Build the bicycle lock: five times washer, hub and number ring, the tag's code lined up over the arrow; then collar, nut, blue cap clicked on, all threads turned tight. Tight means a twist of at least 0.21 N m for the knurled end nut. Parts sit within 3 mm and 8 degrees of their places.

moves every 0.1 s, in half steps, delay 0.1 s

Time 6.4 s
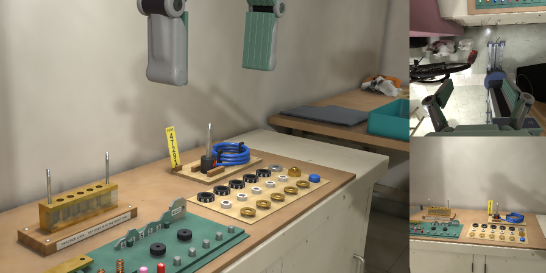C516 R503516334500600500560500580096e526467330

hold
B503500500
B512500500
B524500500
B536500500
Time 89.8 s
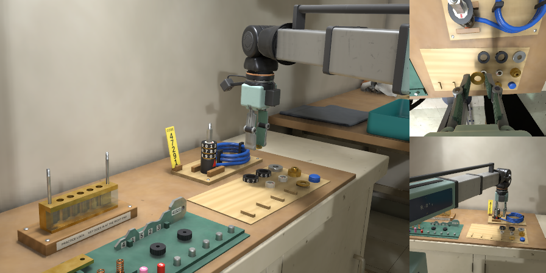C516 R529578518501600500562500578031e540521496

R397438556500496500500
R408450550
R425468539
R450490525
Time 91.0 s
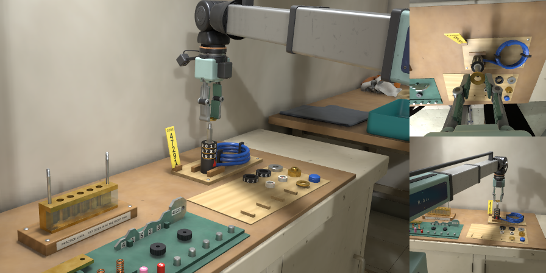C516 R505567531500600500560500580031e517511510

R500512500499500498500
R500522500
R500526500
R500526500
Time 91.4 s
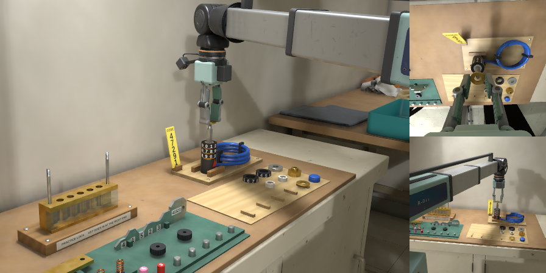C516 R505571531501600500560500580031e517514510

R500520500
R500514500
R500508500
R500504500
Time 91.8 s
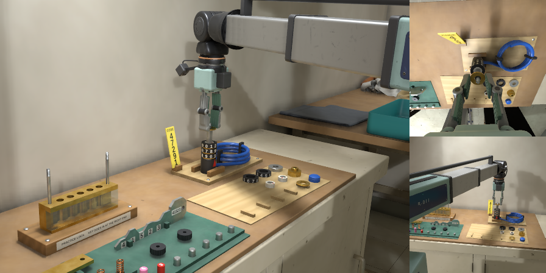C516 R505573531501600500560500580031e516516510

R500502500
hold
hold
R500512500
R500524500501500502500
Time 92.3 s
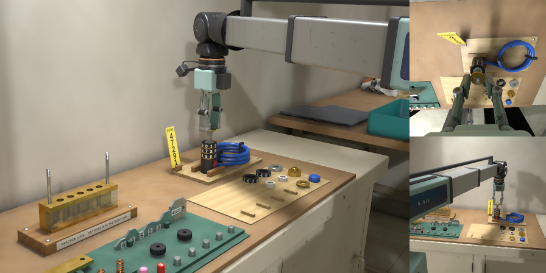C516 R505574531501600500560499580031e516517510

R500536500
R502536499
R502530499
R500520500
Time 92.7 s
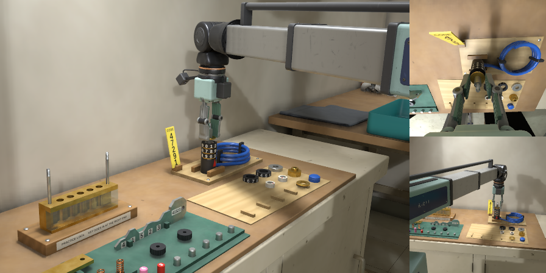C516 R505580531500600500560500580031e517522510

R500512500
hold
hold
R500502500500500500510
R500502500500500500509
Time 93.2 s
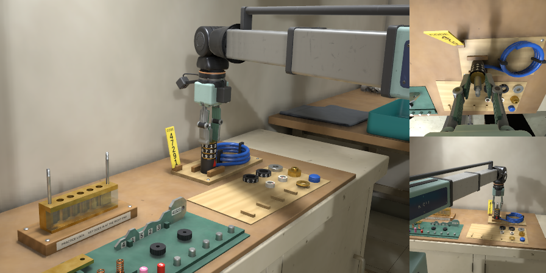C516 R505582531500600500560500580031e517524510

hold
hold
R502498499
R507490495
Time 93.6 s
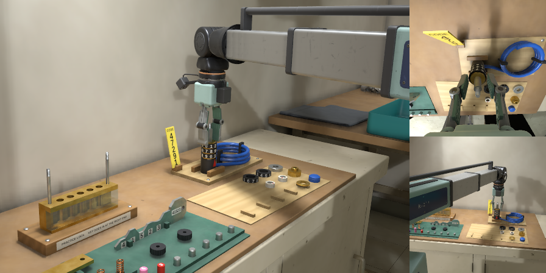C516 R505582531500600500560500580040e517524510

R517484489
R540488474500496500500
R564500461500490500500
R586518455500482500500
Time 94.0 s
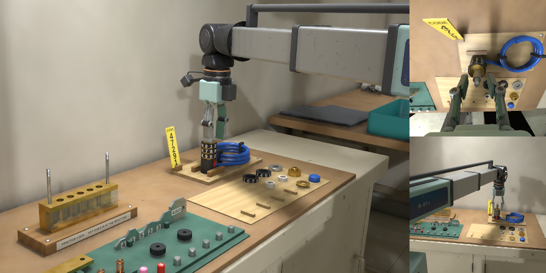C516 R509580529500600500559500581040e520522508

R595534456500474500500
R598546459500470500500
R597550462500470500500
R592552466500478500500
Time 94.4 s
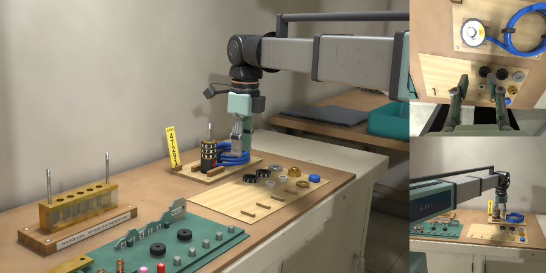C516 R526586521500600500546500589040e535527499

R584554468500484500500
R564546476
R543536484
R521520492
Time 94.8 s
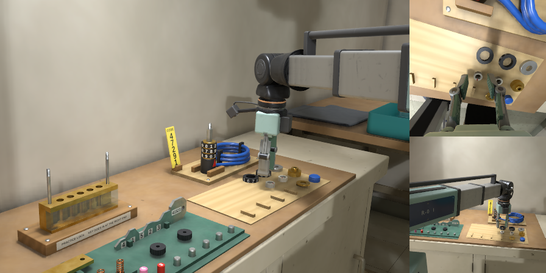C516 R540595515500600500537500593040e549534493

hold
R502502499
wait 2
R500512500
R500522500
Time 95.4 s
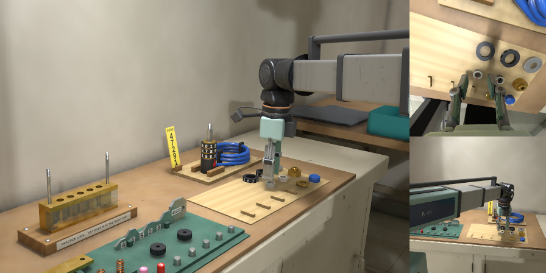C516 R541597515500600500537500593040e551537492

R500530500
R500526500
R500516500
R500508500
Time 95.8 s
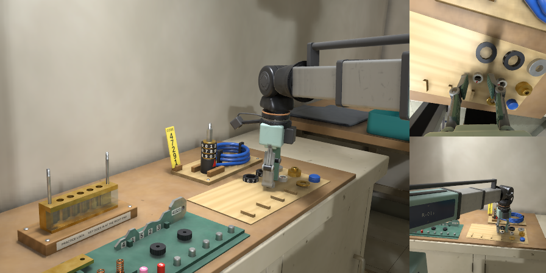C516 R541601515500600500537500593040e551541492

hold
hold
hold
R500500500500500500473
hold
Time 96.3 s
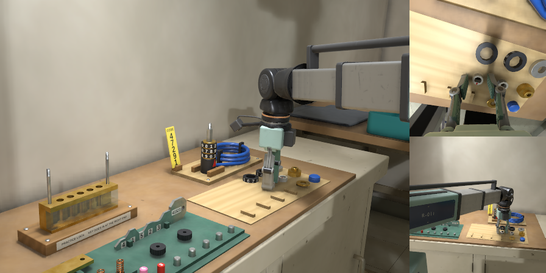C516 R541602515500600500537500593040e551541492

hold
hold
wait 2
R500496500
R500482500
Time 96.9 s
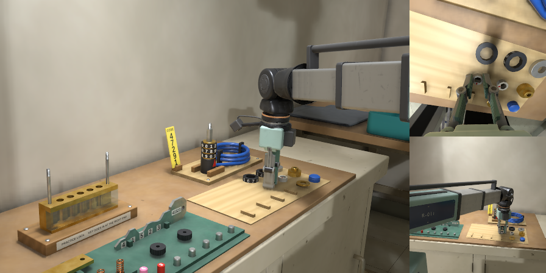C516 R541602515500600500537500593021e551541492

R496464501
R476440511
R451422523
R427412534500496500500
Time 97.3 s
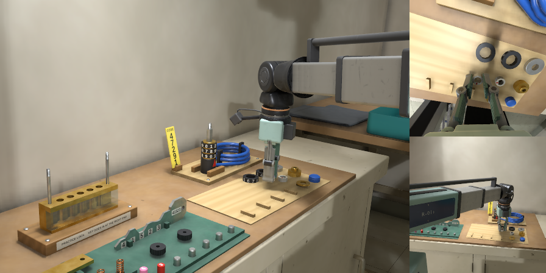C516 R540596515500600500537500593021e550536492

R414410539
R407410542500494500500
R405414542498494501500
R401416544498494501500
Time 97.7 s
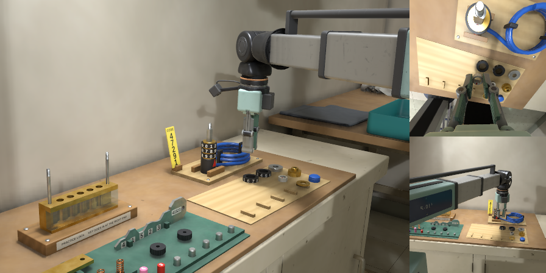C516 R524579523500600500535500594021e533520501

R403424543500496500500
R415446536
R436470528
R464496518
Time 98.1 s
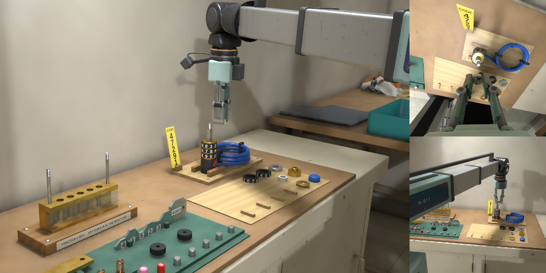C516 R509567529500600500533500594021e521511507

R484508508
R496512501
R500510500
hold
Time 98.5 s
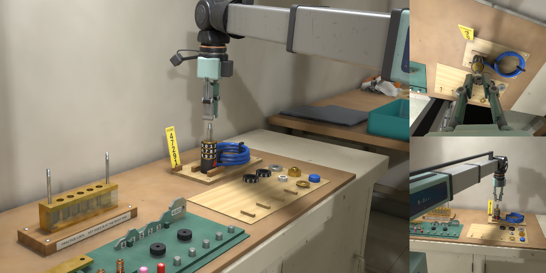C516 R505567531500600500533500594021e517511510

hold
R500502500
hold
hold
R500508500499498498500
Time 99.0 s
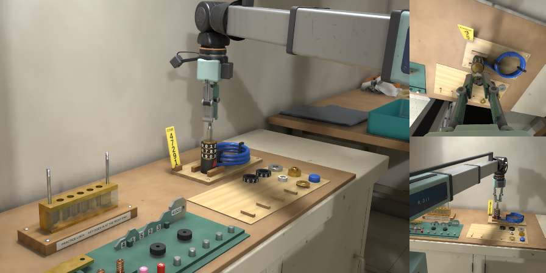C516 R505568531500600500533500594021e517512510

R500516500499498496500
R500524500
R500524500
R500520500
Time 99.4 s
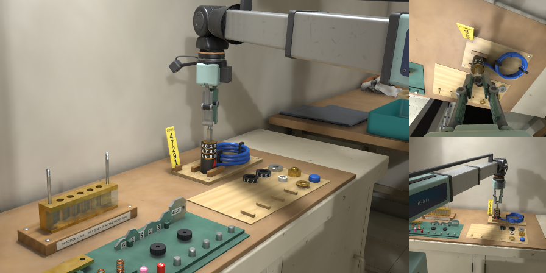C516 R505571531502600500532500595021e516514510

R500514500
R500508500
hold
hold
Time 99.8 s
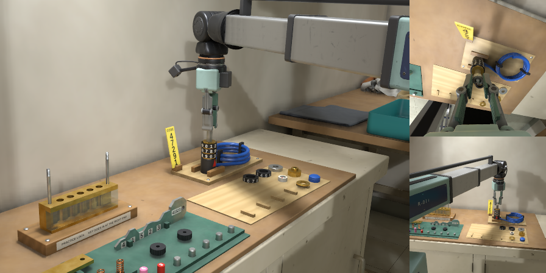C516 R505573531502600500532500595021e516516510

hold
R500512500
R500522500501500502500
R500532500
R502534499501500504500
